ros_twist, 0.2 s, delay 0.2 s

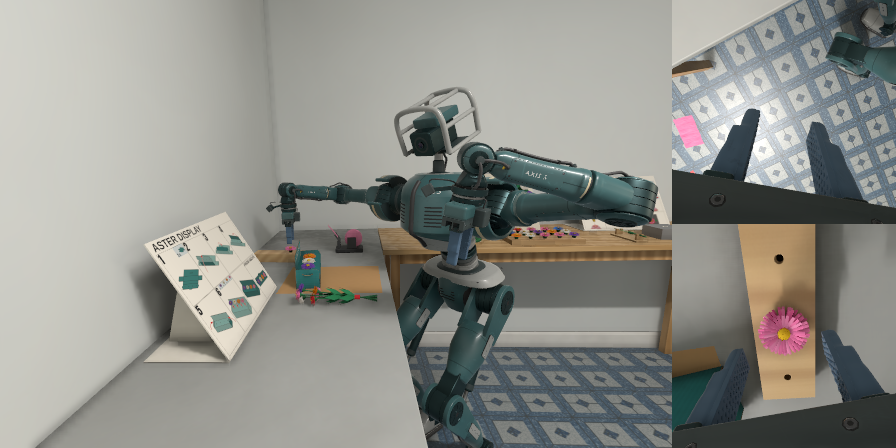R 346 -510 94, 1 0 -100, -56 -83 0, 62. L 351 315 202, 2 -15 -99, -98 -21 1, 40. Base. Camera 950 745 416, -55 -82 -19, -83 56 -4

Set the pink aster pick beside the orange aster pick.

right_twist: {linear: {x: -0.009, y: 0.003, z: -0.101}, angular: {x: 0.00, y: 0.00, z: 0.00}}
right_gripper: {position: 0.062}
left_twist: {linear: {x: 0.000, y: 0.000, z: 0.000}, angular: {x: 0.00, y: 0.00, z: 0.00}}
left_gripper: {position: 0.040}
cmd_vel: {linear: {x: 0.000, y: 0.000}, angular: {z: 0.00}}
